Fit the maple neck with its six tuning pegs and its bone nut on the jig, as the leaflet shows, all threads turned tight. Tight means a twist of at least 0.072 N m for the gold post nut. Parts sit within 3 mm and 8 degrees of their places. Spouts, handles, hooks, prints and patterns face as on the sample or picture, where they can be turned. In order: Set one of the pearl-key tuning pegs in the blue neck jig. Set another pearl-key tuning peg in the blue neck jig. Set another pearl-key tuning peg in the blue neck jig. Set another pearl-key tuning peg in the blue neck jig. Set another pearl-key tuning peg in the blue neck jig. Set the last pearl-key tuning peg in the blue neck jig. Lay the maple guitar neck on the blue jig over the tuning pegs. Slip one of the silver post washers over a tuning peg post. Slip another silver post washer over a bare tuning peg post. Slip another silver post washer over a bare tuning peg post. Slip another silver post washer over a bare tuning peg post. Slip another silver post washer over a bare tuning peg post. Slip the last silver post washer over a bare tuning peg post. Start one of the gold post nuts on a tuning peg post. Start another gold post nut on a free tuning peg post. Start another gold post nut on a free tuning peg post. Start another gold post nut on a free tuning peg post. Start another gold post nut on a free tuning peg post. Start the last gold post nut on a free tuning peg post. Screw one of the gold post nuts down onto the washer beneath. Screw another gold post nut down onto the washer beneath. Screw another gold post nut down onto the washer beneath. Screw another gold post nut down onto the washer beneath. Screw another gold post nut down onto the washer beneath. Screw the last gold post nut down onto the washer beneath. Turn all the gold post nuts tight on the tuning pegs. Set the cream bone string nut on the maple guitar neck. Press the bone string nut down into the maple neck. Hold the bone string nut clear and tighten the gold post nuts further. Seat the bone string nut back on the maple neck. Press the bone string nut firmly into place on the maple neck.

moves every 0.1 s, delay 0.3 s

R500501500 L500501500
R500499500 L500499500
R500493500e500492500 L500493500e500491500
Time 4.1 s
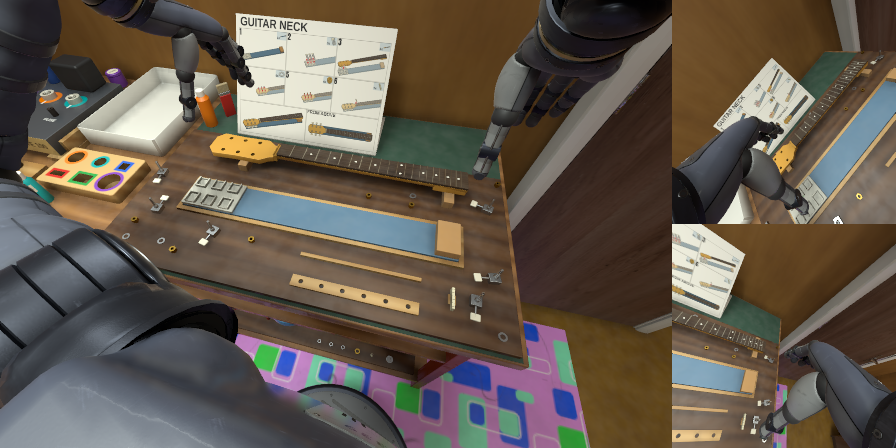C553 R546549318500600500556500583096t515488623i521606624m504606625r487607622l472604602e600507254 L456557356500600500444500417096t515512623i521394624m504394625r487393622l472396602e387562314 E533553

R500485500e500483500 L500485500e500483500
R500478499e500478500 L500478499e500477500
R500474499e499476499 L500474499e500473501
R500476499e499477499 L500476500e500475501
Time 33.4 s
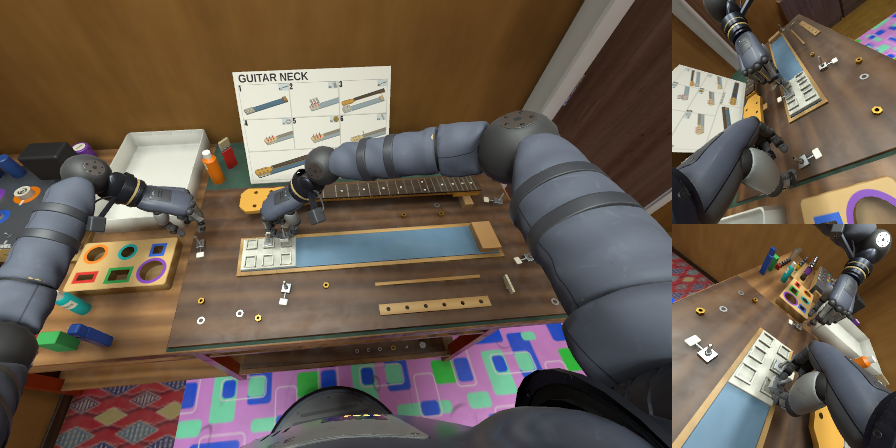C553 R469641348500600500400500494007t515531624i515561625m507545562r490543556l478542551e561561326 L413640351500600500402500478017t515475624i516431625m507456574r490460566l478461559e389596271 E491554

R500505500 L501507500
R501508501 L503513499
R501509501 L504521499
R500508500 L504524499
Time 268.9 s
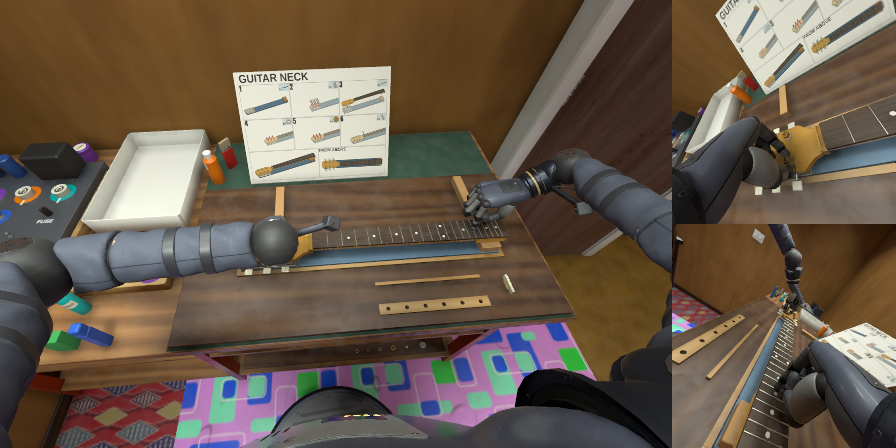C553 R582638350468594489406467495000t521544580i519540621m506543575r490540566l478539560e619578287 L471640336500600500516500401003t516466625i516441626m507457575r490460566l479461560e395578291 E491554

L502504500500545500500t498496499e492469502
L500504501500533500500t498498499i500501500
L499503502500520500500t498503499i500495500
Lt497505499i499494500
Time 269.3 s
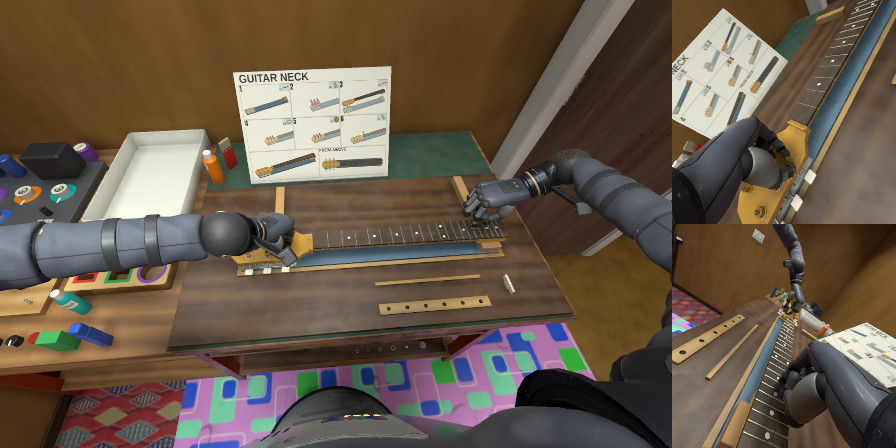C553 R582638350468594489406467495000t521544580i519540621m506543575r490540566l478539560e619578287 L471640336500600500441500419002t516466625i516441625m507457575r490460566l479461559e386564288 E491554

Lt497504499i499493500
Lt498503500
Ri499502500 Lt500502500i499495500
Lt501501501
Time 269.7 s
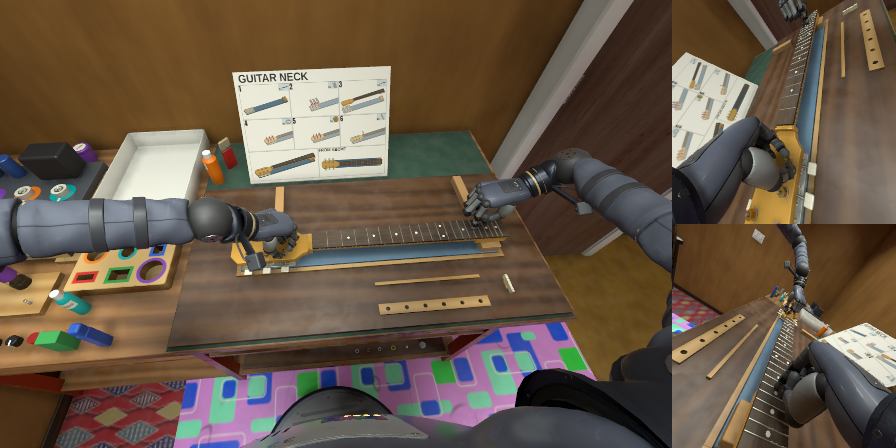C553 R582638350468594489406467495000t521544580i519541621m506543575r490540566l478539560e619578287 L471640336500600500423500436007t514469624i516438625m507457575r490460566l479461559e386559290 E491554

Ri499502501 Lt502496500i500501500m499500499r500500499
L500500501500496500500t502491499i501508499m500500497r500500497l500500498
Ri499501501 L500496500500489500500t503487496i502513497
Ri500501500 L501490500500479500500t502490497m500500497r500500497l501500497
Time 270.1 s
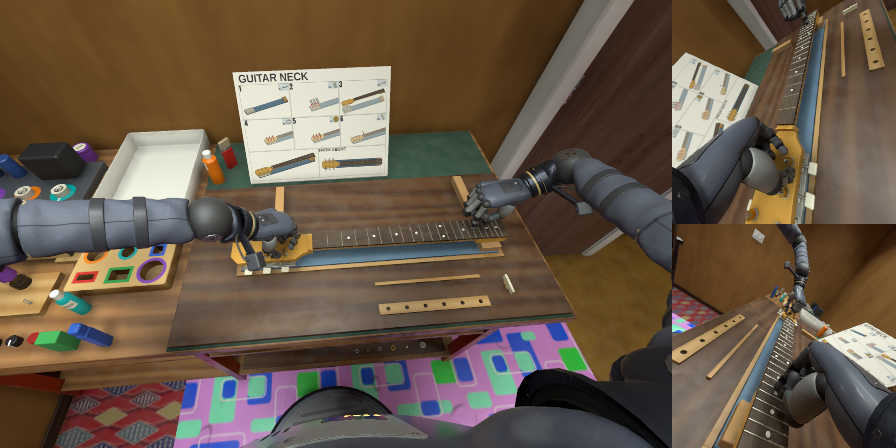C553 R582638350468594489406467495000t521544580i518541621m506543575r490540566l478539560e619578287 L471640336500600500423500436011t513471624i515434625m507457575r490460566l479461559e386559290 E491554

L501487501500470500500t500506501i499494502m500500502r500500502l500500502
L500490505500465500500t499512503r500500502l500500502e507514503
L500495511500462500500t499510502
Ri499500500 L499499518500466500500t500503501r500500501
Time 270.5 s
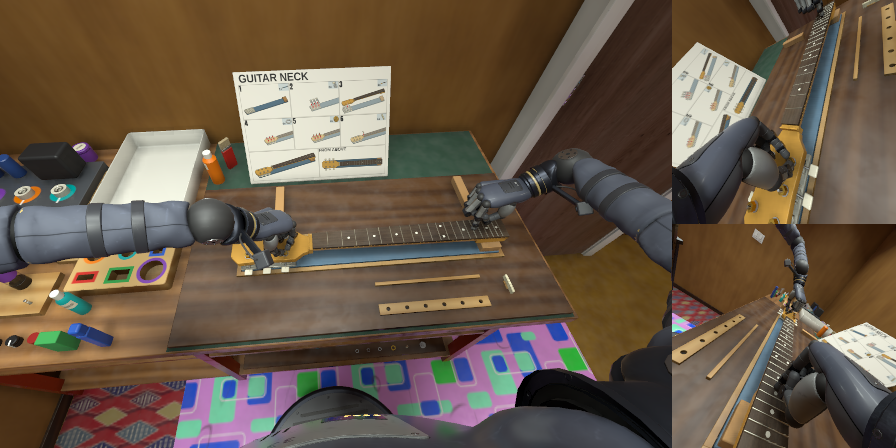C553 R582638350468594489406467495000t521544580i519541621m506543575r490540566l478539560e619578287 L471636336500600500445500417000t516461622i516444623m507457572r490460563l479461557e386564288 E491554

L498501523500473500500
Ri500499500 L498501524500483501500
Ri500498500 L499502519
Ri500498499 L500502512
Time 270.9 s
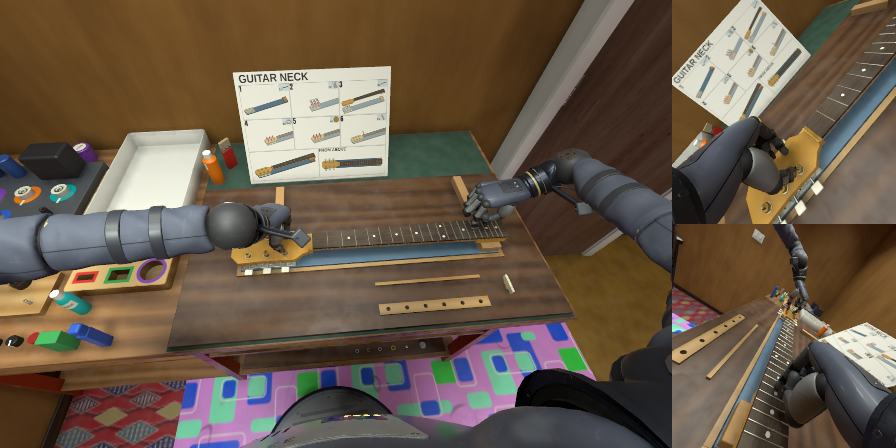C553 R582638350468594489406467495000t521544580i519541621m506543575r490540566l478539560e619578287 L470634343501600500490500400010t515471625i515436626m507457574r490460566l479461559e392570292 E491554

L500501505
Ri500499499
hold
hold
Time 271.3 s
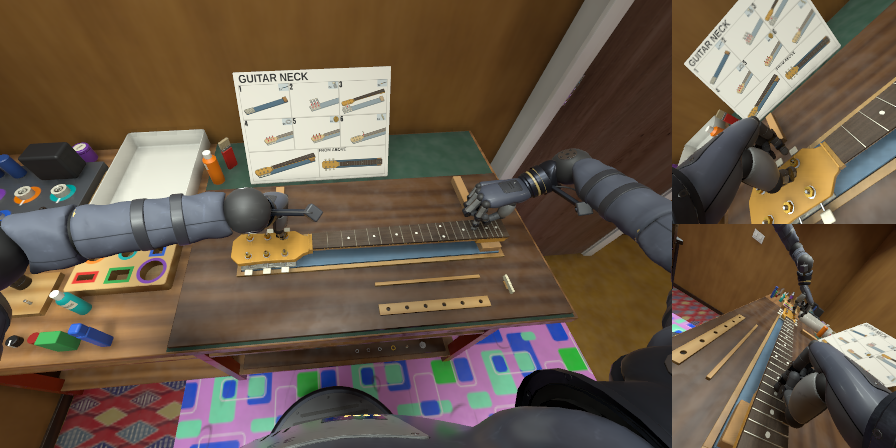C553 R582638350468594489406467495000t521544580i519540621m506543575r490540566l478539560e619578287 L470634348500600500496500400010t515471625i515436626m507457574r490460566l479461559e395571294 E491554

L500504501500498500500
Ri500498499 L500506501500495500500e503501502
L500509501500492500500e506504503
L500511501500491500500e507506503
L500511500500494500500
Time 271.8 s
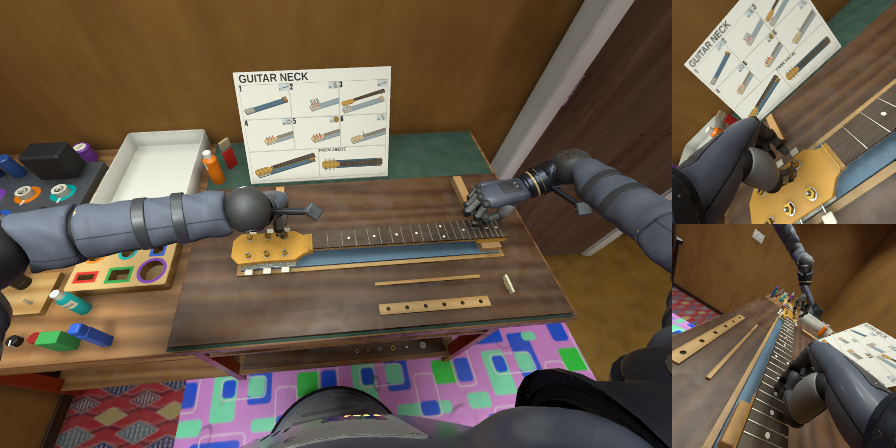C553 R582638350468594489406467495000t521544580i519540621m506543575r490540566l478539560e619578287 L470635348500600500498500400010t515471625i515436626m507457574r490460566l479461559e396571294 E491554

Ri500498499 L500509500t500494500i500505500
L500506501t500495499i500504499
Ri500497499 L501504501500501500500t501490498i502509498m500500498r500500498l500500499
L501502500500502500500t500498499i500502499m499500500r500500501l500500501
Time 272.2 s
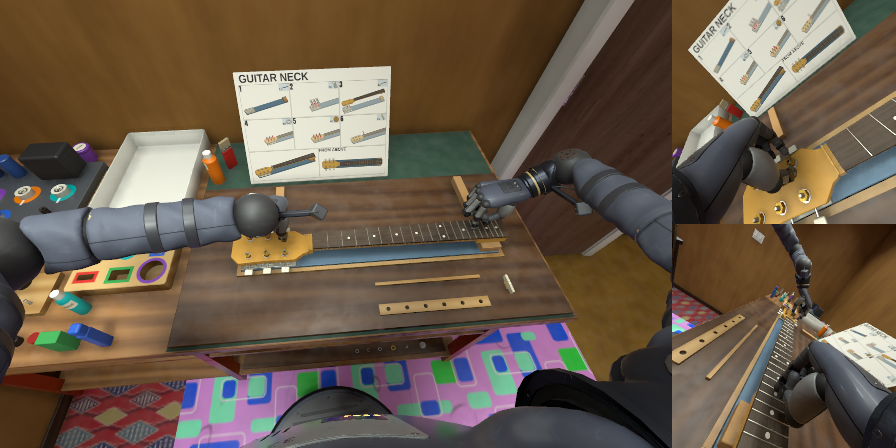C553 R582638350468594489406467495000t521544580i519540621m506543575r490540566l478539560e619578287 L470639348500600500508500400010t515471625i515436626m507457574r490460566l479461559e398573295 E491554

L500502501500504500500t501494499i501505499m500500499r500500499l500500499
L501502501500512500500t501490497i501509497m500500497r500500497l500500497
Ri500498499 L500502501500523500500t502487496i502511496r500500497l501500497
Ri500499499 L500502501500536500500t501488496m500500497r500500497l501499498e482482492
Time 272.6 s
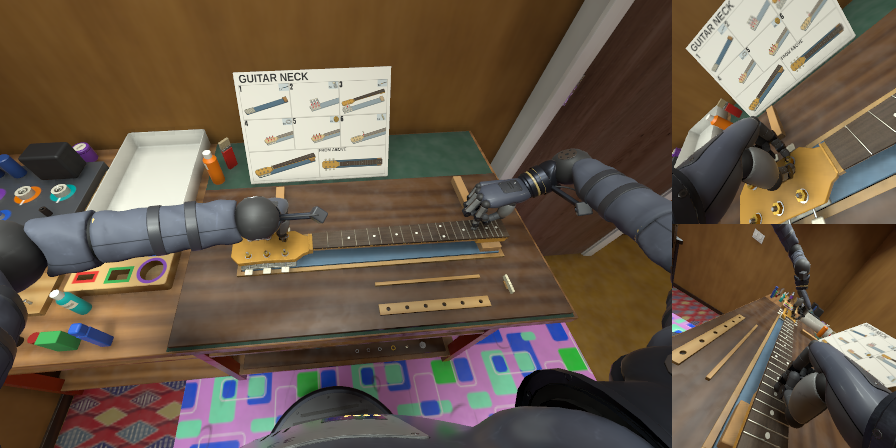C553 R582638350468594489406467495000t521544580i519539621m506543575r490540566l478539560e619578287 L470640348500600500505500400002t515466624i516441625m506457573r490460566l478461559e397574294 E491554

L501502501499545500500m500500497r500500497l501499498
L501502500499543500500i501510497m500500497l500500498
Ri500499500 L501501500500537499500m500500497r500500497l500500498e499465507
L500501500500532499500
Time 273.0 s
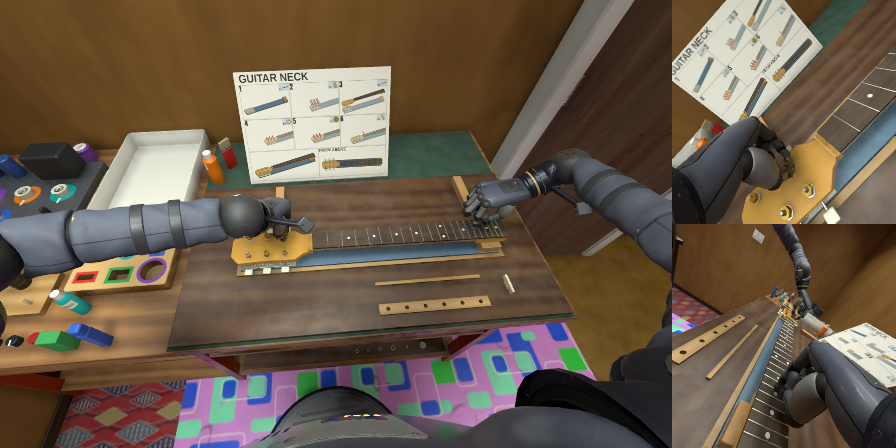C553 R582638350468594489406467495000t521544580i519540621m506543575r490540566l478539560e619578287 L470640348500600500466500406000t515465624i516443624m506456570r490460562l479460556e391567292 E491554

L500502501500528500500i502511496m500500497r500499497l500499498
Ri500500499 L500502502500525500500
Ri500500499 L501501502500524500500e500517498
Ri500501500 L501501501500527500500m500499498r500499499l500499498e497537492
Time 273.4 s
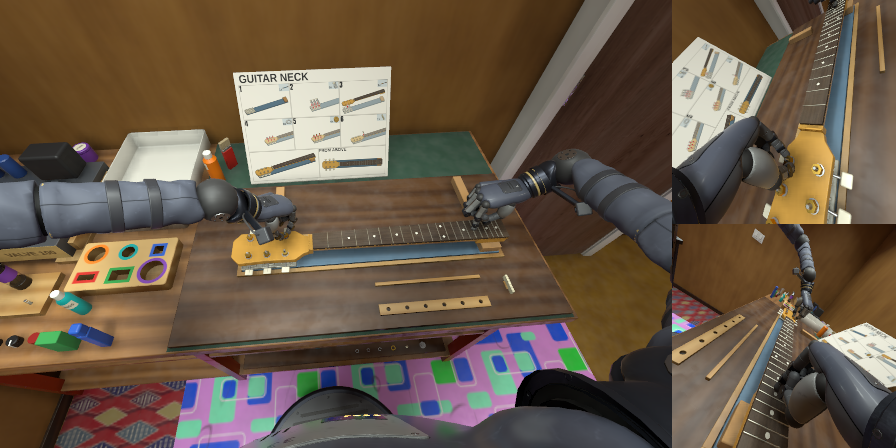C553 R582638350468594489406467495000t521544580i519540621m506543575r490540566l478539560e619578287 L470640348500600500420500440000t515464624i516442625m507456566r490460559l479459553e392554295 E491554

Ri500499500 L500501500500532500500e503542494
L500502500499538500500
L501502500499542500500r499499499
L501501500500545500500
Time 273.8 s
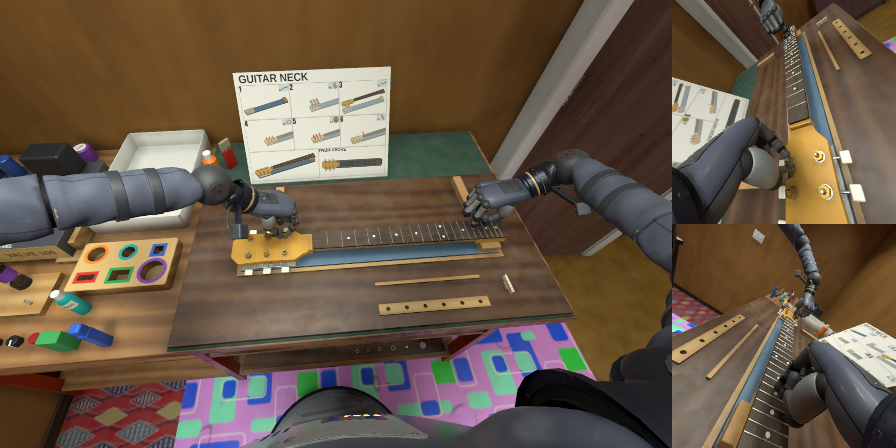C553 R582638350468594489406467495000t521544580i519540621m506543575r490540566l478539560e619578287 L470640348499600501405500470001t516465624i516443625m507456564r490459557l478458551e393565294 E491554

L500502500500548500500e538505521
L500502500499550500500
L500501500499552501500
L500501500500554501500e556494522
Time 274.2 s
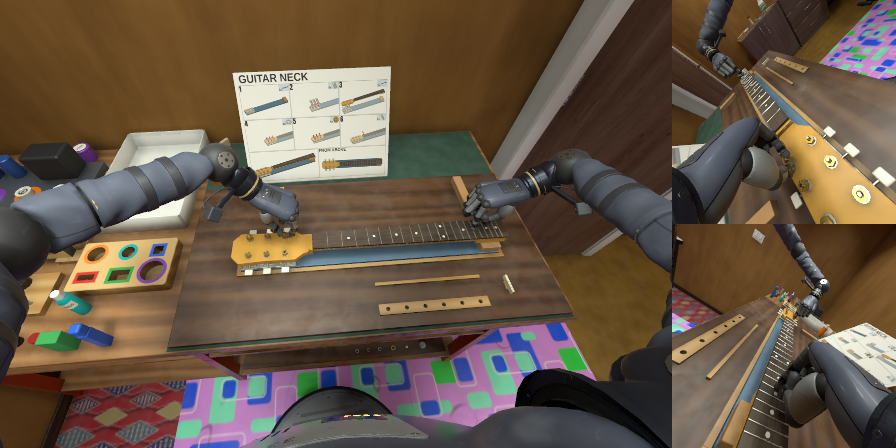C553 R582638350468594489406467495000t521544580i519540621m506543575r490540566l478539560e619578287 L470640348500600501405500531001t516465624i516442625m507455563r490458556l478458551e405571300 E491554

L500501500500556501500
L500501500500556501500
Ri500501500 L500501500500556502500
L499501500500552502500
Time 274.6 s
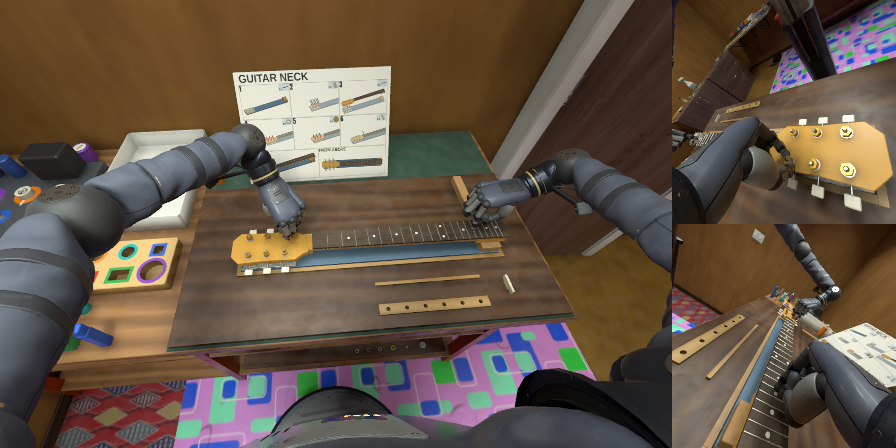C553 R582638350468594489406467495000t521544580i519540621m506543575r490540566l478539560e619578287 L470640348501600501454500589001t516464624i516442625m507455563r490458556l478458551e428570308 E491554

L499501500500541502500
L500501500500527501500t500494498i501506498
Ri500499500 Lt500499500i500501500
Lt500501500i500499500
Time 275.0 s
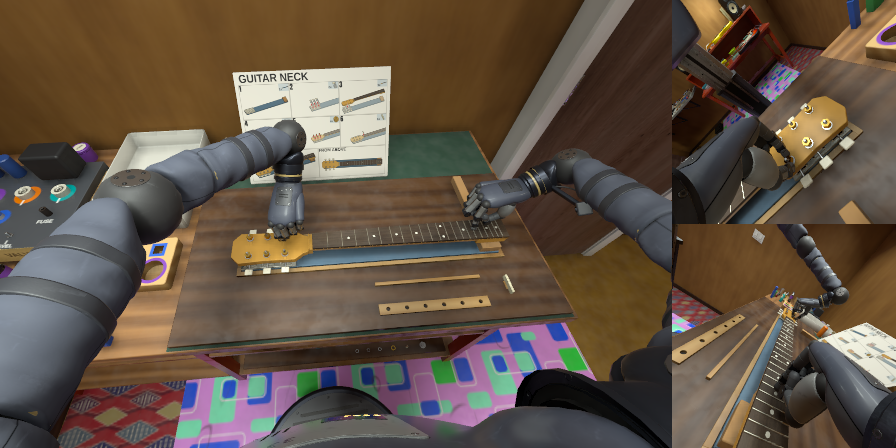C553 R582638350468594489406467495000t521544580i519541621m506543575r490540566l478539560e619578287 L470640348501600500529499596001t516465624i516442625m507455563r490458556l478458551e440568310 E491554

Ri500498499 L500501501t500502500i499497500
Lt501502500i500497500
Lt500502500
Lt500502500m500501503r500501502l500501502
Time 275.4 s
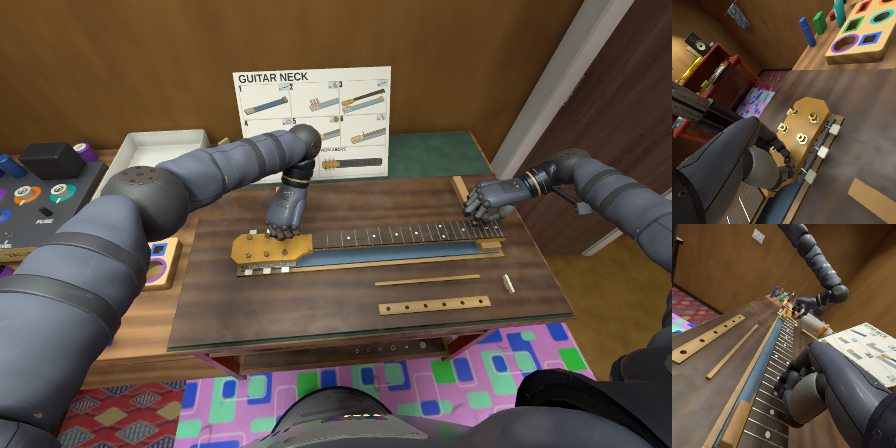C553 R582638350468594489406467495000t521544580i519540621m506543575r490540566l478539560e619578287 L470640348501600500544500590004t515466624i516441625m507455563r490458556l478458551e441568310 E491554

L500501500500495500500t499502500i499498500m500502504r500501504l500501503
L501501500500484500500m500501507l501502506
Ri500498499 L501501500500469500500t500501500r500501506l501501504
L500502501500455500500t500501500i500499500
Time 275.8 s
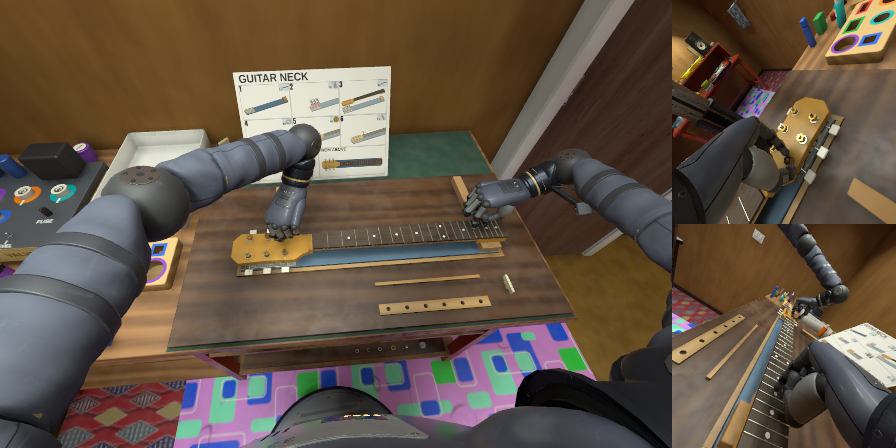C553 R582638350468594489406467495000t521544580i519540621m506543575r490540566l478539560e619578287 L470640348500600500541500591007t515469624i516438625m507456566r490459558l478459552e441568310 E491554

Ri500497499 L499502501500446500500m500500502r500501505l500500502
L500502501500443500500m499500502r500500502e454507491
L500501501500443500500m499500502r500500502l500500502
L500501501500444499500m500500502e442507479
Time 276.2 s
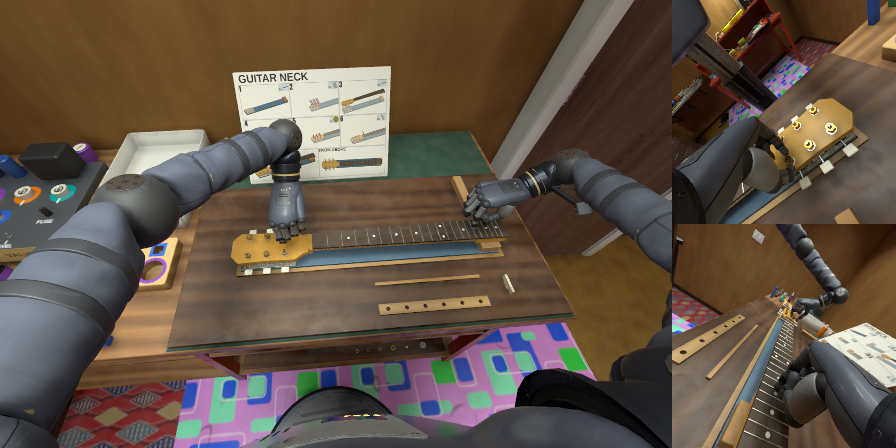C553 R582638350467594489406467495000t521544580i519540621m506543575r490540566l478539560e619578286 L470640348500600501482499598009t515470624i515436625m507457571r490460564l478460557e433572308 E491554

L500501500500445499500m500500502
Ri500499499 L500501500500447499500e449502475
L501501500501450499500l501501501
L501501500501453499500
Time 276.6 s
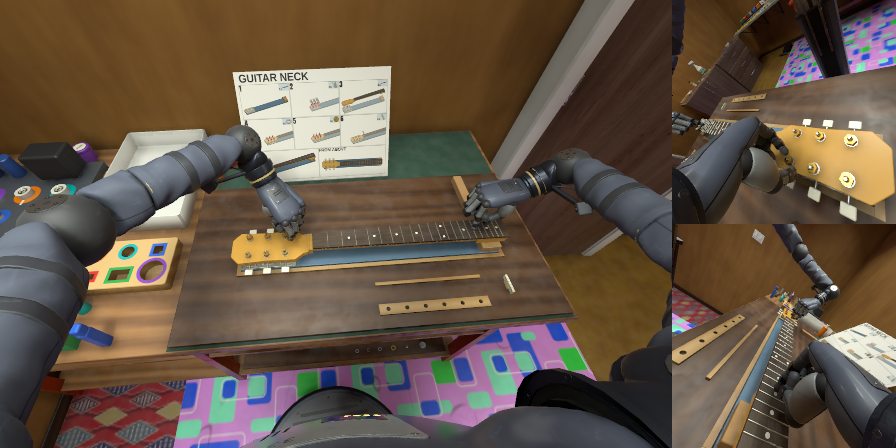C553 R582638350468594489406467495000t521544580i519539621m506543575r490540566l478539560e619578286 L470640348499600500415499553009t515470624i515435625m506457573r490460566l478460559e410574301 E491554

Ri500499500 L501502499500457499500e471491482
L501501500500461500500
L501501500500464500500
Ri500500499 L501502499500466500500e489501490
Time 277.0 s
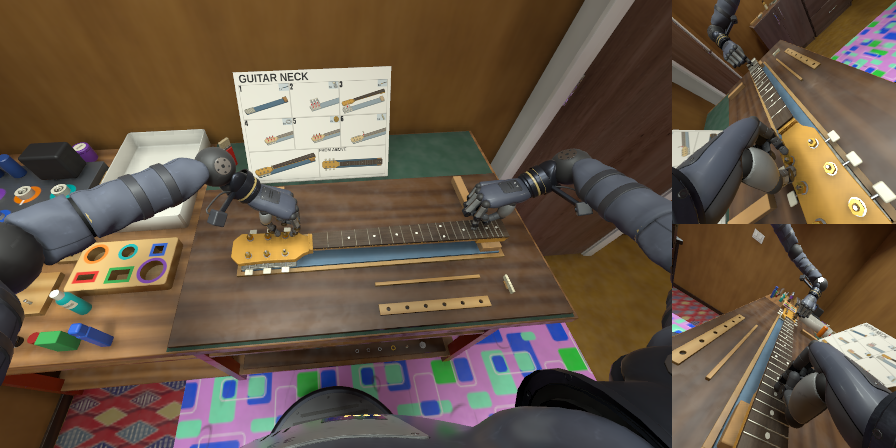C553 R582638350468594489406467495000t521544580i519540621m506543575r490540566l478539560e619578287 L470640348500600500401500486009t515470624i515435625m506457574r490460566l479461559e394572292 E491554

Ri500500499 L501502499500466500500e493520486
Ri500501500 L501502500500463500500e499537482
L500502501500458500500e507545482
Ri500499500 L499501502500452500500
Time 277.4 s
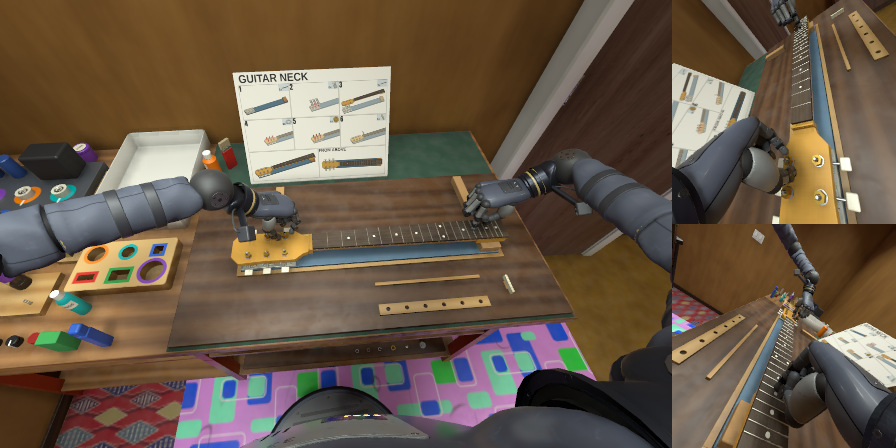C553 R582638350468594489406467495000t521544580i519540621m506543575r490540566l478539560e619578287 L470640348500600500421499439009t515470624i515435625m506457574r490460566l479461559e389573288 E491554

L499501502501448501500
L500501502501445501500
Ri500498499 L501502501500443501500
L501502500500447501500t500496500i500504500e543516518
